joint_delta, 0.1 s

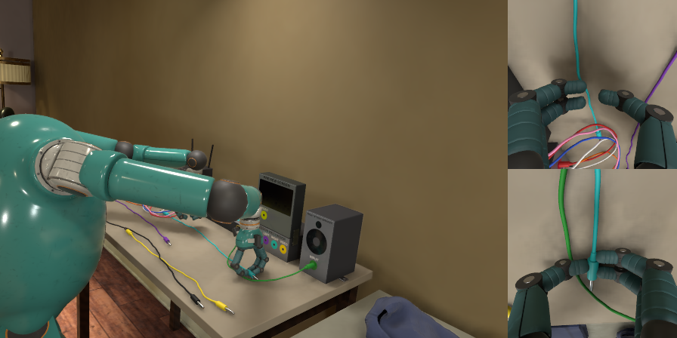R joints 69 66 -72 95 79 -81 47, 470 -325 -1, 0 -13 -99, 100 -4 0, 6, tips 0 -12 128, 12 12 129, -12 12 130. L joints 77 27 -60 78 68 -102 54, 500 65 41, 1 14 -99, -99 14 1, 14, tips 0 16 129, 12 -15 131, -12 -15 131. Torso joints 485. Base. Camera -238 -1085 554, 66 72 -22, 75 -65 9

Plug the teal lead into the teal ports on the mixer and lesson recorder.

R500500499500499500500494t500515489i500487493m500486492 L501500500500500500500501t500500500i500501500m500500500 B500500500
